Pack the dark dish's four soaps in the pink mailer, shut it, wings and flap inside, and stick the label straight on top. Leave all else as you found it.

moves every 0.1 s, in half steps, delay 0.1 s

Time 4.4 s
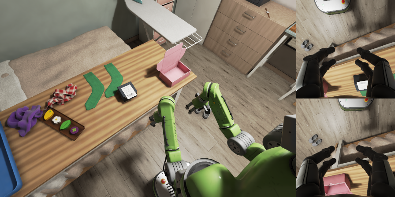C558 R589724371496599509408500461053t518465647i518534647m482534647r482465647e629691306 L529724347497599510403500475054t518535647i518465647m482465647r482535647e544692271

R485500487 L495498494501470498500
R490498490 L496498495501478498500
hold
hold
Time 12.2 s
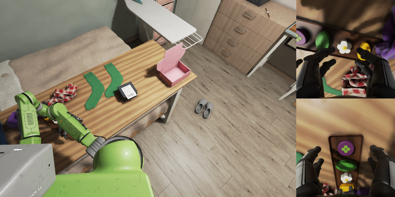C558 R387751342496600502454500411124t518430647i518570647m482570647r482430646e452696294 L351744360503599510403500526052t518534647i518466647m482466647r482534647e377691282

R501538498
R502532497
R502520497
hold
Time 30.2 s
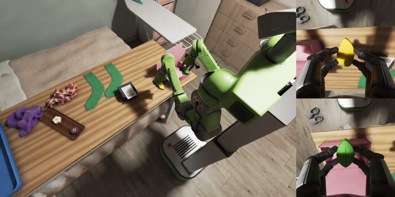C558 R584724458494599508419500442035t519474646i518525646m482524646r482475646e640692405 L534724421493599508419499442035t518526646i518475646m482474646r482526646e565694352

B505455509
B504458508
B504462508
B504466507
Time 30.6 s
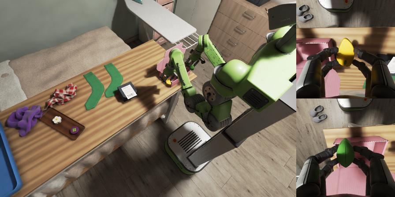C558 R597724472493599508421500439035t519474646i518525646m482524646r482475646e653692418 L548724434493599508421499439035t518526646i518475646m482474646r482526646e580694364

B503470506
B503473506
B502476505
B502481504
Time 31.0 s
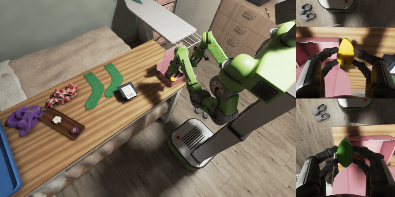C558 R605724480493599508422500438035t519474646i518525646m482524646r482475646e662692428 L556724441493599508422499438035t518526646i518475646m482474646r482526646e590694372

B502485503
B501489502
B500493501
hold
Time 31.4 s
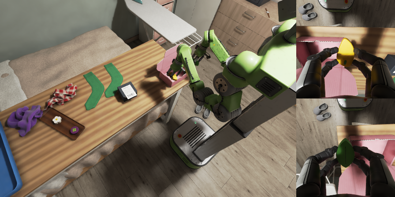C558 R608724484493599508422500437035t519474646i518525646m482524646r482475646e667692433 L560724444493599508422499437035t518526646i518475646m482474646r482526646e595694376

hold
hold
hold
hold
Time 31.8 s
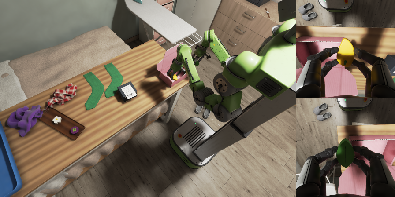C558 R608724484493599508422500437035t519474646i518525646m482524646r482475646e667692434 L560724444493599508422500437035t518526646i518475646m482474646r482526646e596694377

Rt499513496i501483495m501483495r501519494
hold
hold
Ri501482494m501483494r501518494
hold
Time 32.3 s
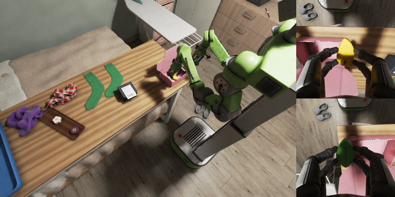C558 R608724484493599508422500437035t518475646i518525646m482524646r482475646e667692434 L560724444493599508422500437035t518526646i518475646m482474646r482526646e596694377

L502500504
R499502502 L507512525e496500517
R497504505e496500502 L513524551e492506533
R493506507499500502500 L518534576
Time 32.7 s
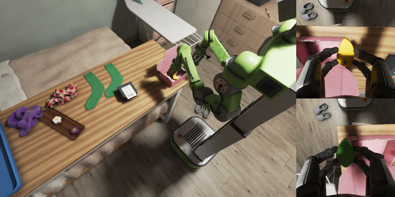C558 R608724484493599508422500437035t518475646i518525646m482524646r482475646e667692434 L560725446493599508422500437035t518526646i518475646m482474646r482526646e595694378

R493508507 L521542588
R493508507499500502500 L521552585
R493508507 L518562571503500500500
R494506505500500503500 L513574541
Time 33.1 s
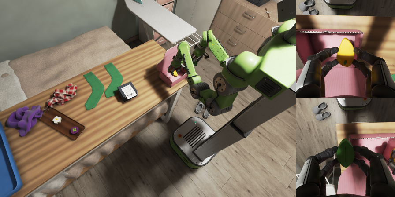C558 R606726486493599507422499437035t518475646i518525646m482524646r482475646e666693435 L564735464493600506422499437035t518526646i518475646m482474646r482526646e593697391

R495506504 L505580513
R496504502 L503572500
R494502501499500502500 L501558498
R496504502 L501546498
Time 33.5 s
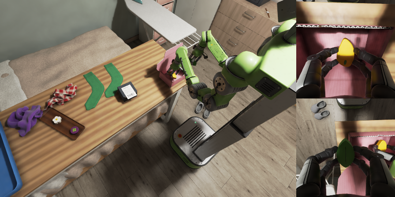C558 R605728487492599507422498437035t518475646i518525646m482524646r482475646e665694436 L566751470494600507422499437035t518526646i518475646m482474646r482526646e593703393

R498504503 L501534498
R499500502 L501516498
hold
hold
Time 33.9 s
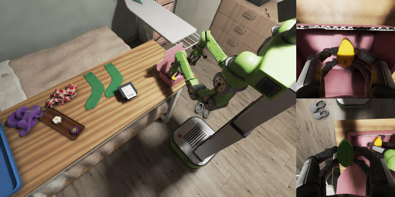C558 R604729488491599506422497437035t518475646i518525646m482524646r482475646e664694437 L566758470494600508422500437035t518526645i518475646m482474646r482526646e593705393

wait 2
R500498497 Lt500488497i501516496m501519493r501482494
hold
R500498497
hold
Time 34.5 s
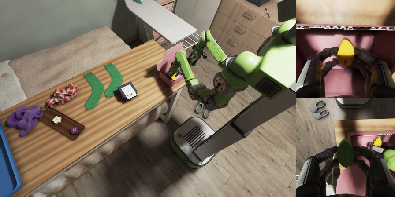C558 R604729488491599506422497437035t518475646i518525646m482524646r482475646e664694437 L566758470494600508422500437035t518526645i518475646m482474646r482526646e593705393

hold
L501504496t500491498i501512497m501515495r501486496
L501500496t500497499i500504499m500505499r500495499
Lt500501500i500499500m500499500r500501500
L502496497t500501500m500499500r500501500
L502470497t500502500i500499500m500499500r500502500
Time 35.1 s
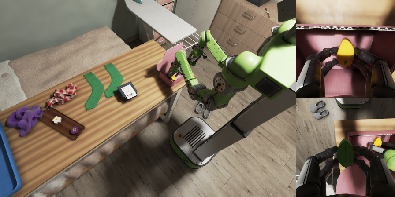C558 R604729488491599506422497437035t518475646i518525646m482524646r482475646e664694437 L566758470494600507422500437037t519527646i518474646m482473646r482527647e593706392

L501438498t500502500i500498500m500498500r500502500
L500412497t500504500i500495500m500495500r500505500
R498500496 L500400493500502500500i500494501
R475506490 L497404476499518502500t500503501
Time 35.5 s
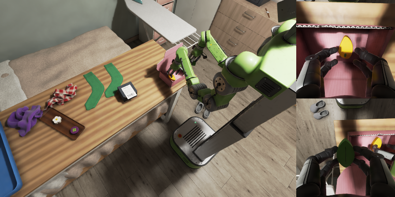C558 R604729488491599506422497437035t518475646i518525646m482524646r482475646e664694437 L566747470493599508422500437043t519530646i518471646m482470647r482530647e593702393

R447514482 L490420454496536502500r500502500
R422522475 L485448434495552504500
R411528470 L483472423494562505500
R417540472 L483486423494562505500
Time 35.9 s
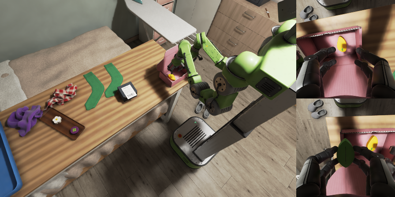C558 R593732485492599506422497437035t518475646i518525646m482524646r482475646e658696439 L564730461493599509409498458050t519533647i518467647m482467646r482533647e593696388

R433554477 L486488429494558505500
R463570486 L490490444495546504500
R487576494 L495494462496532502500
R501570498 L499498480496516502500
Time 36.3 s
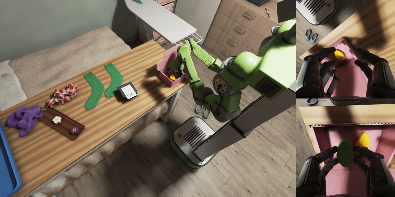C558 R579744480492600506422498437035t518475646i518525646m482524646r482475646e649699440 L560727447493599509400494498050t519533647i518467647m482467646r482533647e596693377

R503554500
R503542500 L501498498
R503530500 L501498498
R503516500
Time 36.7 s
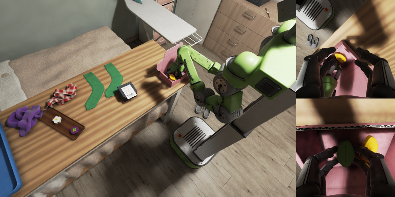C558 R579757480492599506422497437035t518475646i518525646m482524646r482475646e651704439 L560727444493599508400493505050t519533647i518467647m482467646r482533647e597693375

hold
hold
hold
hold
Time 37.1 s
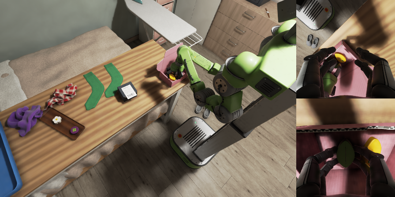C558 R579759480491599506422497437035t518475646i518525646m482524646r482475646e651705439 L560727444493599508400493505050t519533647i518467647m482467646r482533647e597693375

Rt500510497i500487496m500487496r500514496
R501496498t500503499i500495499m500496499r500505499
Rt500499500i500501500m500501500r500499500
R501492498t500499500i500501500m500501500
R501470498t500498500i500501500m500501500r500498500
R503444500t500498500i500502500m500502500r500498500
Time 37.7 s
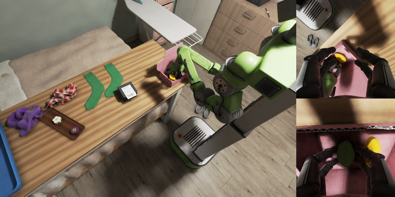C558 R579758480491599506422497437038t518473646i518527646m482526646r482474646e651705439 L560727444493599508400493505050t519533647i518467647m482467646r482533647e597693375

R503420500t500495500i500505500m500506500r500494500
R504408501500498500500i500505500
R519406501501492498500
R539414503502482497500m500502500
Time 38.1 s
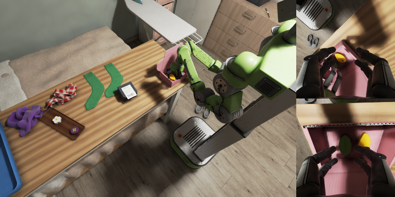C558 R579743480490599507423497436047t518468646i518531646m482531646r482469646e650700440 L560727444493599508400493505050t519533647i518467647m482467646r482533647e597693375

R569438506503466495500i500501500
R595466508504454491500
R599482508504452491500
R590486507505456493500
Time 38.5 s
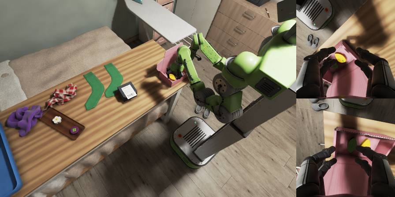C558 R590730481491599507436500423049t518468646i518532646m482532646r482467646e658695437 L560727444493599508400493505050t519533647i518467647m482467646r482533647e597693375

R570490505505466493500
R548494504502476494500
R525498503501488496500
hold
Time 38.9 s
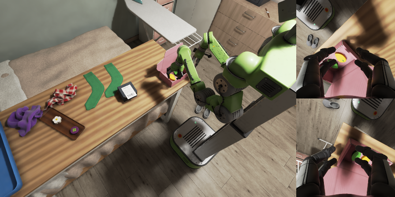C558 R608727483492599508462505408049t518468646i518533646m482532646r482467646e668693433 L560727444493599508400493505050t519533647i518467647m482467646r482533647e596693375

hold
hold
hold
B500502500
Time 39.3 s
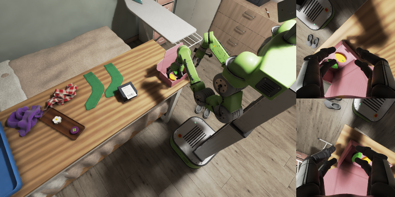C558 R609727483493599508463505407049t518468646i518533646m482532646r482467646e668692433 L560727444493599508400493505050t519533647i518467647m482467646r482533647e596693375

B499506499
B499510498
B499515497
B499519496
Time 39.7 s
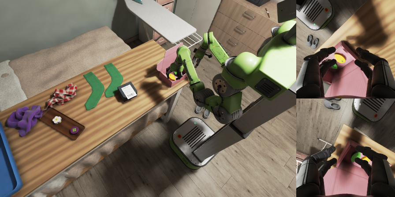C558 R607727482493599508463505407049t518468646i518533646m482532646r482467646e667692431 L559727443493599508400493505050t519533647i518467647m482467646r482533647e595693374

R498498496 B498523495
B498526494
B497531493
B497535493
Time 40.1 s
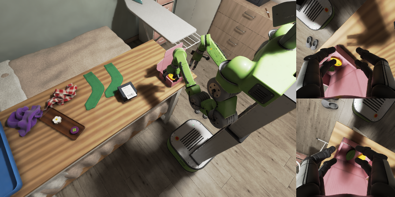C558 R601727475494599508462505408049t518468646i518533646m482532646r482467646e661692424 L552727437493599508401493507050t519533647i518467647m482467646r482533647e588693368

B497538492
B497541491
B496545491
B496548490
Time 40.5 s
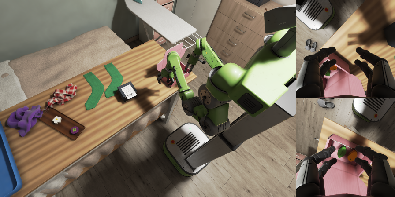C558 R591727464494599508459505409049t518468646i518533646m482532646r482467646e650692413 L541727428493599508401493510050t519533647i518467647m482467646r482533647e576693358

B496551489
B496554489
B495557489
B495559488
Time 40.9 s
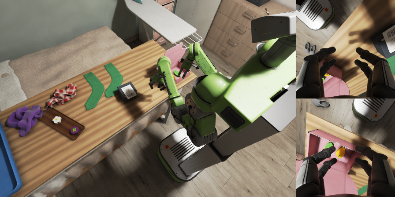C558 R577727451494599509456505410049t518468646i518533646m482532646r482467646e635692398 L526727416494599509401493513050t519533647i518467647m482467646r482533647e559693345

B495561487
B495562487
B495565486
B495567486
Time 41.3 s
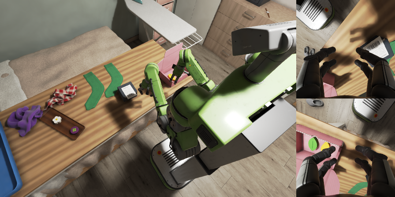C558 R563727437494599509453505412049t518468646i518533646m482532646r482467646e616692380 L510727404494599509402493516050t519533647i518467647m482467646r482533647e539693331

B495567486
B495568486
B495569485
B495569485
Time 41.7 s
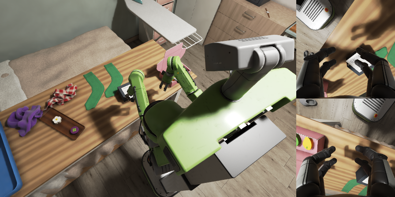C558 R544727421495599509449505414049t518468646i518533646m482532646r482467646e595692362 L490727390495599509402493520050t519533647i518467647m482467646r482533647e515693316

B495570485
B494570486
B494569486
B495568486
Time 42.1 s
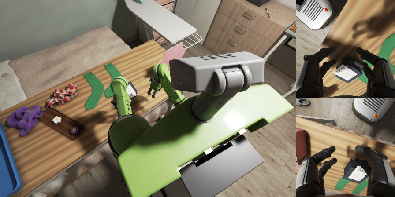C558 R521727403495599509445505417049t518468646i518533646m482532646r482467646e572692344 L465727375495599509403493525050t519533647i518467647m482467646r482533647e490693301

B495568486
B495566486
B495565486
B495563487
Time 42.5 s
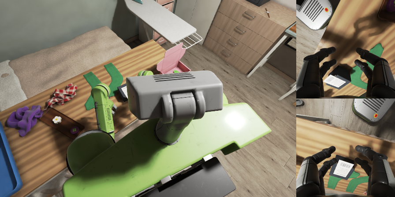C558 R500727389496599509442505419049t518468646i518533646m482532646r482467646e549692327 L444727363496599510405493529050t519533647i518467647m482467646r482533647e465693288

B495562487
B495560487
B496558488
B496555489
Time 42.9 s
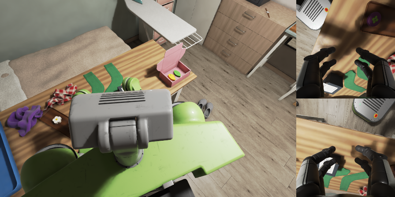C558 R484727378496599510439505421049t518468646i518533646m482532646r482467646e527692313 L426727354496599510406493533050t519533647i518467647m482467646r482533647e442693277

B496552489
B496549489
B496545490
B496542491
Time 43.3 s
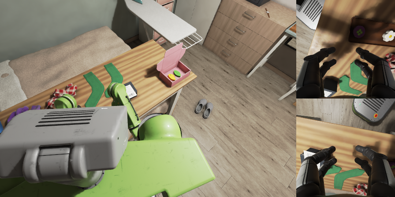C558 R465727367497599510436505423049t518468646i518533646m482532646r482467646e508692301 L407727345496599510407493536050t519533647i518467647m482467646r482533647e422693269

B497539492
B497536493
B497532494
B498528494
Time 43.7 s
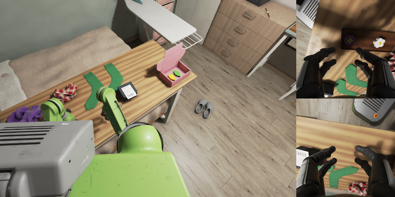C558 R453727360497599510434505425049t518468646i518533646m482532646r482467646e494692293 L394727340496599510408493538050t519533647i518467647m482467646r482533647e406693263

B498524495
B498520496
B499516497
B499511497
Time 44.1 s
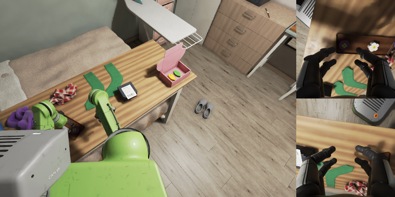C558 R445727356497599510433505426049t518468646i518533646m482532646r482467646e484692288 L386727337497599510408493540050t519533647i518467647m482467646r482533647e397693259

B499507498
hold
hold
hold
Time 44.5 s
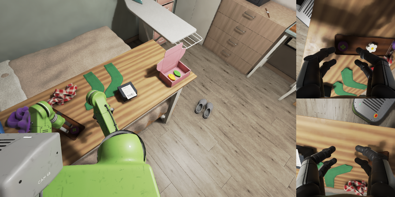C558 R443727355497599510433505426049t518468646i518533646m482532646r482467646e482692286 L384727336497599510409493540050t519533647i518467647m482467646r482533647e394693258

R474504492499498502500t500498500i500502500m500502500r500498500 L485504511t500501500i500498500m500498500r500501500
R441508483499494502500 L464508524500502497500
R413512478499492502500 L448512537501502496500i500499500
R398514475499492502500 L437516544501502496500t500501500r500501500
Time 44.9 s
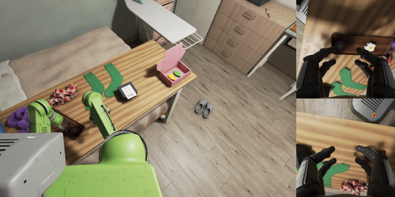C558 R436728353496600509435504424052t518466646i518534646m482534646r482466646e480693288 L380728340498600509409494541052t519534647i518466647m482466646r482534647e393693261

R390514472498490503500 L431516550501502496500
R389516471498490506500 L430518551501502496500
R390518469498490506500 L431524550501500496500
R394522470499490504500 L434530546502502497500
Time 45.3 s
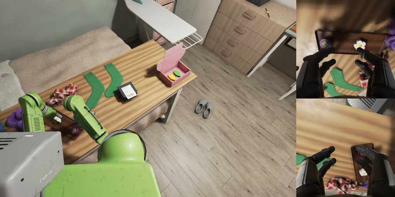C558 R411732347494600507440502420053t518466646i518534646m482534646r482466646e470695292 L365733351502600508409499542053t519534647i518466647m482465646r482534647e387692273

R403536474498490506500 L446538538502502497500
R420546478497490505500 L462542527
R443542484498492506500 L475536519503500500500
R465532488499494504500 L485526511503500500500
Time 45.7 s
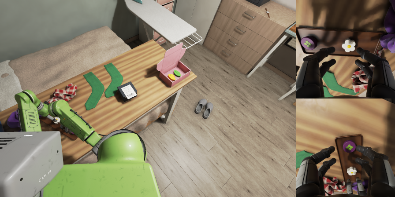C558 R392741343492600504446500416053t518466646i518534646m482534646r482466646e458697296 L354741359505600508410501543053t519534647i518466647m482465646r482534646e380692282

R484516491 L495512504
hold
R503498500500500503500
L503498500500500500500
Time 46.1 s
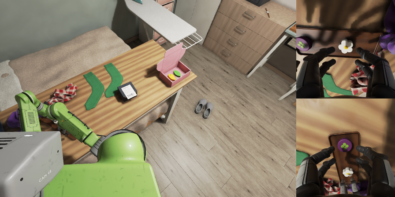C558 R388744341491600504448499415053t518466646i518534646m482534646r482466646e456698296 L353744360506599509410501543053t519534647i518466647m482465646r482534646e378693284

hold
hold
hold
hold
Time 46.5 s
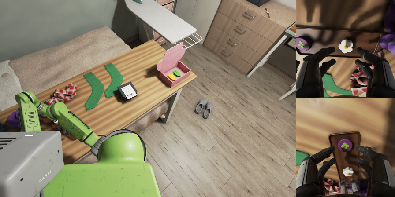C558 R388744342491599504447499415053t518466646i518534646m482534646r482466646e456698296 L353744360506599509410502543053t519534647i518466647m482465646r482534646e378693284

hold
hold
R503498500
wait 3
R503524500 L500522497500504500500
R503548500 L500546497500508500500
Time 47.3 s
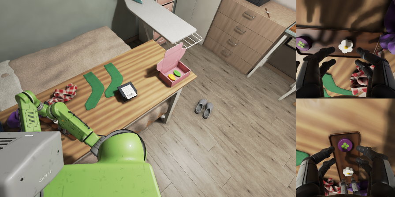C558 R388744342490599504448499415053t518466646i518534646m482534646r482466646e456698296 L353744360506599509410501544053t519534647i518466647m482465646r482534646e378693284

R503552500 L501552498502506501500
R501544498 L501544498502504501500
R502538497 L502538497
R502532497 L502532497
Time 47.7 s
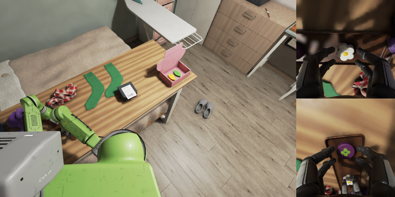C558 R388755342491600504447499415053t518466646i518534646m482534646r482466646e457701295 L352755360506599508412502547053t519534647i518466647m482465646r482534646e378696283

R503518500 L502518497
R503506500
hold
hold
Rt500502500i500497500m500497500r500503500 Lt500497500i500503500m500503500r500497500
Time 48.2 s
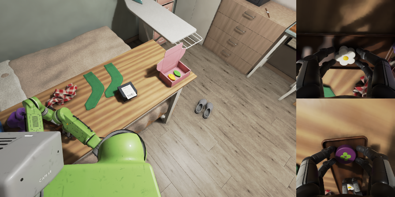C558 R388759342491599504447499415053t518466646i518534646m482534646r482466646e458703295 L352759360506599509412501547053t519534647i518466647m482465646r482534646e378698283

Rt500508500i500492500m500492500r500508500 Lt500492500i500508500m500508500r500492500
Rt500511500i500488500m500488500r500512500 Lt500488500i500512500m500512500r500488500
Rt500511500i500489500m500490500r500511500 Lt500495500i500504500m500505500r500496500
Rt500501500i500496499m500495499r500505499 Lt500496498i500507498m500506498r500494498
Rt500506498i500488496m500487496r500512496 Lt500491497i500514496m500514496r500486496
